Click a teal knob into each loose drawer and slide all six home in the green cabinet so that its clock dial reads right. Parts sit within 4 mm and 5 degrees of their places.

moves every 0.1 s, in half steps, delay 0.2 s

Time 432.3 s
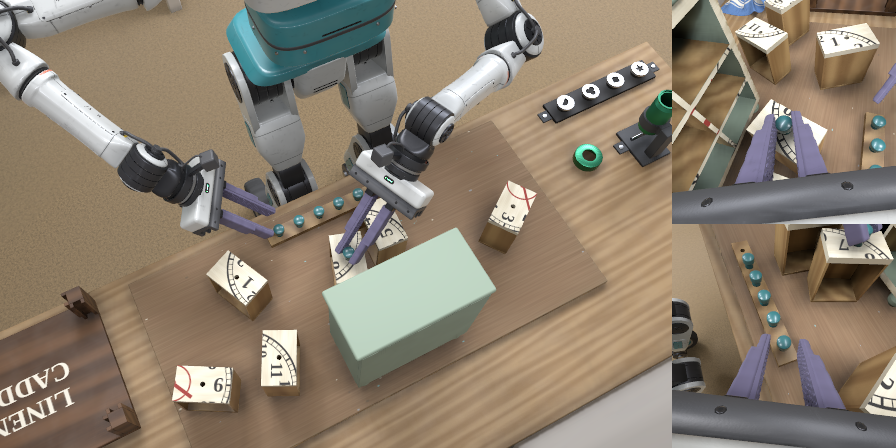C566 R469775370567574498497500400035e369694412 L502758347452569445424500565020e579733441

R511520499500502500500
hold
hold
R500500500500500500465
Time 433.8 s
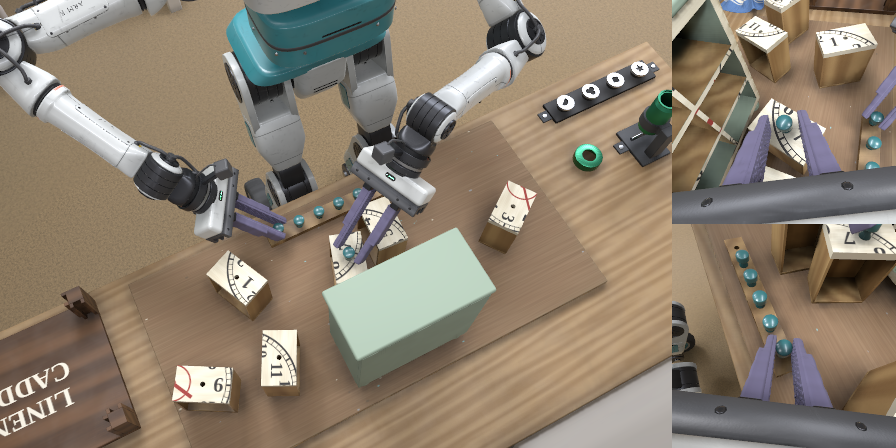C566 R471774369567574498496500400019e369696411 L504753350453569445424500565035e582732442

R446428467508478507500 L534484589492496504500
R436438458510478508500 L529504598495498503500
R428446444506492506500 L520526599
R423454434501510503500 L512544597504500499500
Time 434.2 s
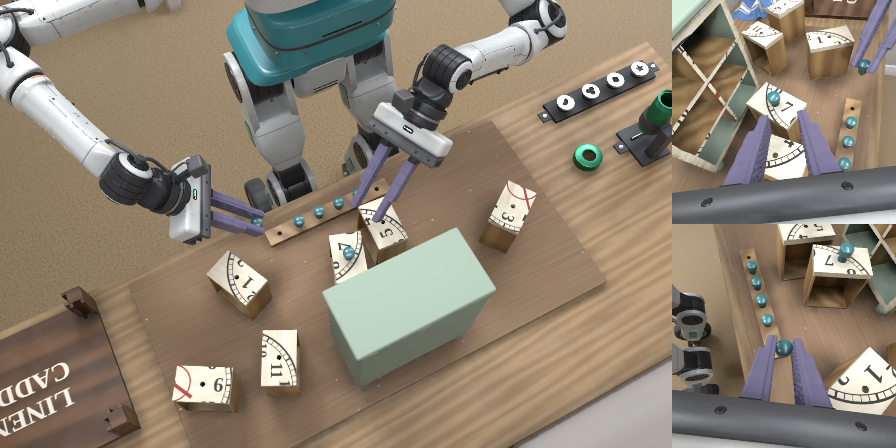C566 R460759362563577511510506401019e369694411 L512749369453564439422503562035e594736456

R433464429494530498500 L502562589510502495500
R449476431491544495500 L496574577513506494500
R477492442490544492500 L491574552513506494500
R502500456492538493500 L488566530510504495500
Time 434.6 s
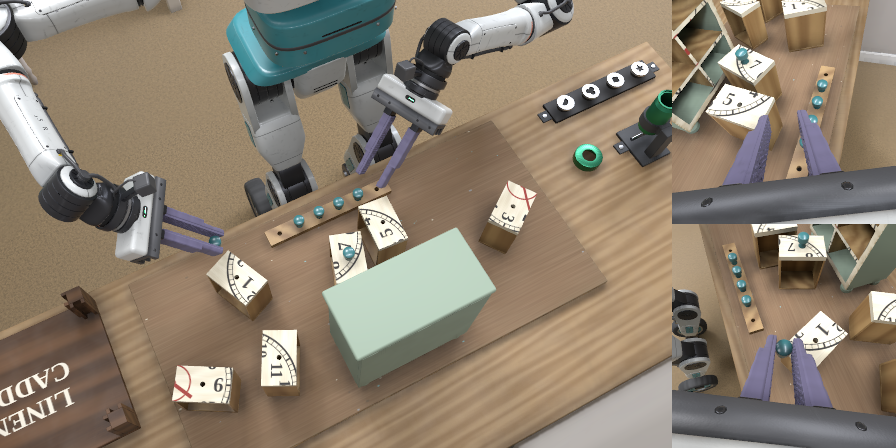C566 R446750348564577497491504400019e367689415 L513761388454568443423501564035e599742470

R508504477495522496500 L490540511508502496500
R503502492 L497514503
hold
hold
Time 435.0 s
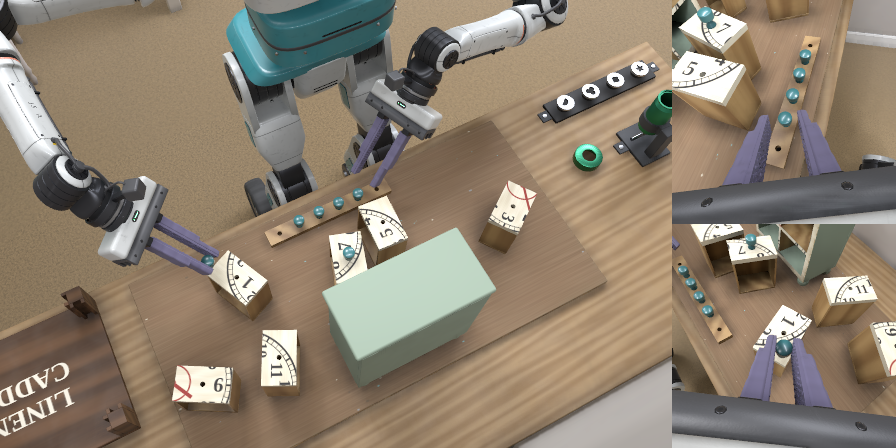C566 R446750342565574483474500404019e366685418 L511770392455572448424500565035e598744472

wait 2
R530504493499500502500
R555510487
R550514489
R532512492
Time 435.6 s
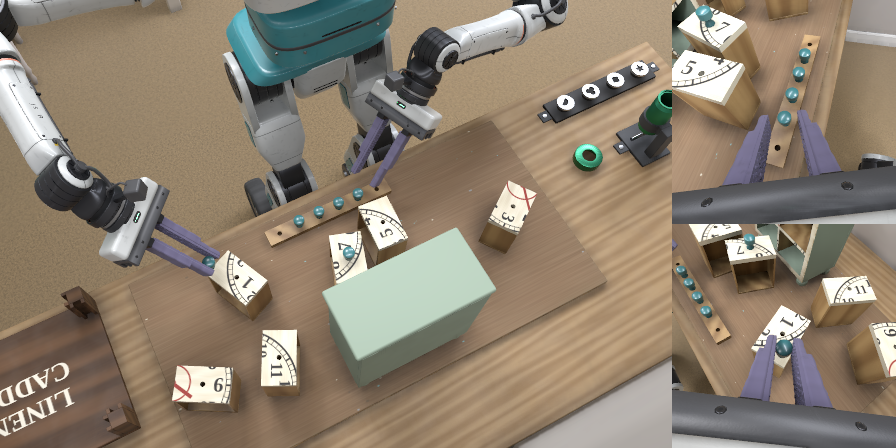C566 R450751341564574483474500403019e368690414 L511770392455573448424500565035e598744472

R516510497
R505510497
R502514501
R500516500
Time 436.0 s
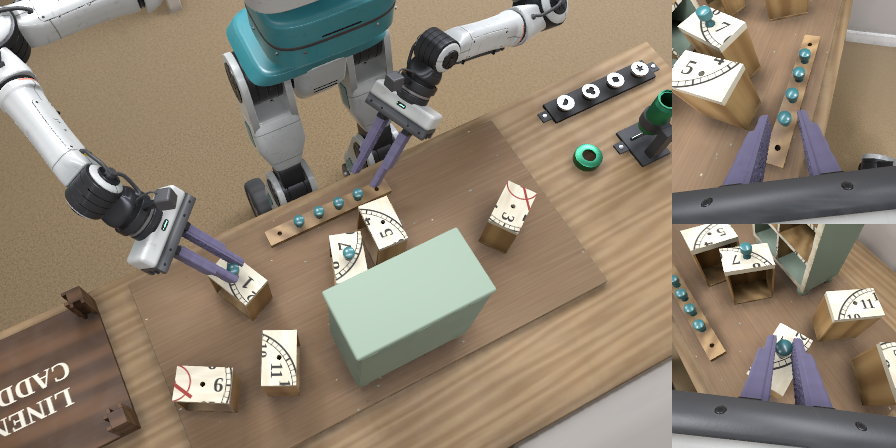C566 R456754339564575483474500403019e369694411 L511770392455573448424500565035e598744471

R498518499
R498520499
R497524501
R495526503
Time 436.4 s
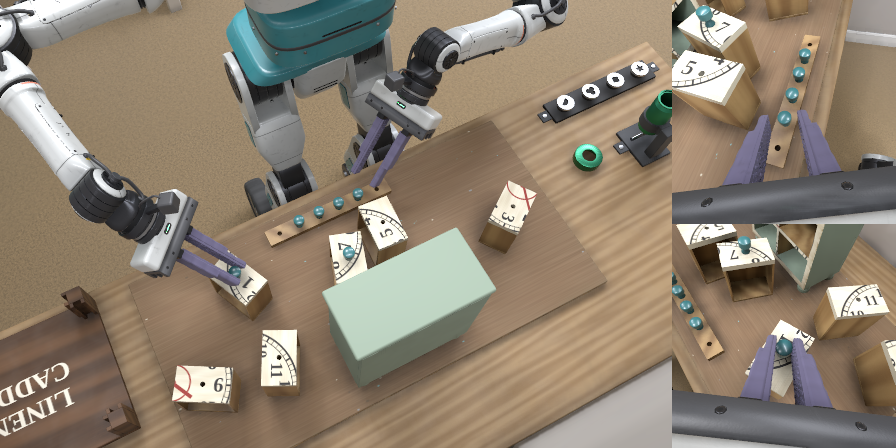C566 R456757339564574483474500403019e369694411 L511770392455573448424500565035e598744471

R495528503
hold
hold
R497514501 L490524484
